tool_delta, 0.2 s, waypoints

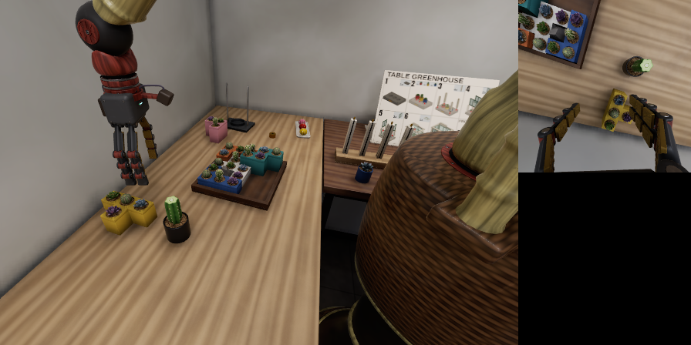R -256 323 473, 1 100 0, 5 0 -100, 100. Base. Camera 464, 2 57 82, 100 -4 0

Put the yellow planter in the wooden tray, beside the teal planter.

R464529518500499526500 B500500500
